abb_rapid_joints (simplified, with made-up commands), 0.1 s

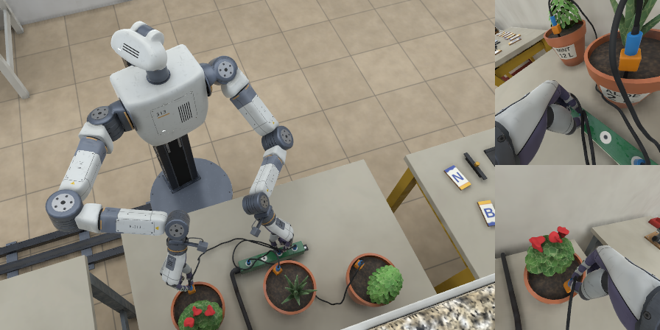R joints 101 41 -104 100 55 -87 131, 641 -234 222, 32 16 -94, 46 -89 1, 0, tips 16 37 124, 17 54 125, 7 45 63, -10 43 57, -22 41 52. L joints 48 18 -52 88 9 -91 98, 662 105 84, 26 -24 -94, -68 -73 0, 0, tips 16 -36 124, 16 -57 126, 6 -43 75, -10 -40 66, -22 -39 59. Torso joints 672. Base. Camera 1007 -219 1540, -42 24 -87, 52 85 -1
T_ROB_R: MoveAbsJ [101.2,41.3,-104.4,100.2,55.4,-87.3,131.0], v10, fine, tool0;
T_ROB_R: g_MoveTo 0.0;
T_ROB_R: Set_thumb [15.8,37.1,123.9];
T_ROB_R: Set_index [16.7,53.8,125.1];
T_ROB_R: Set_middle [6.7,44.9,63.4];
T_ROB_R: Set_ring [-10.1,42.8,56.6];
T_ROB_R: Set_little [-22.0,41.3,51.7];
T_ROB_L: MoveAbsJ [48.0,17.9,-51.7,88.4,8.5,-90.9,98.1], v10, fine, tool0;
T_ROB_L: g_MoveTo 0.0;
T_ROB_L: Set_thumb [15.9,-36.1,124.5];
T_ROB_L: Set_index [15.9,-57.0,125.7];
T_ROB_L: Set_middle [6.4,-43.5,74.5];
T_ROB_L: Set_ring [-9.9,-40.1,66.0];
T_ROB_L: Set_little [-21.5,-39.0,59.3];
Set_torso [672.2];
Set_base [0.0,0.0,0.0];

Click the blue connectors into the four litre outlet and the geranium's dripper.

T_ROB_R: MoveAbsJ [100.5,40.7,-104.8,99.0,55.5,-86.7,130.6], v60, fine, tool0;
T_ROB_R: Set_thumb [15.8,41.6,122.9];
T_ROB_R: Set_index [17.2,50.3,124.1];
T_ROB_R: Set_middle [6.7,44.6,64.3];
T_ROB_R: Set_ring [-10.1,42.3,58.2];
T_ROB_R: Set_little [-21.6,41.3,52.2];
T_ROB_L: MoveAbsJ [47.0,17.5,-52.2,86.0,7.9,-88.8,98.3], v100, fine, tool0;
T_ROB_L: g_MoveTo 0.4;
T_ROB_L: Set_thumb [13.0,-39.1,123.6];
T_ROB_L: Set_index [15.9,-55.0,124.8];
T_ROB_L: Set_middle [5.7,-43.1,74.2];
T_ROB_L: Set_ring [-10.0,-40.6,66.0];
T_ROB_L: Set_little [-20.9,-38.8,59.8];
Set_torso [671.4];
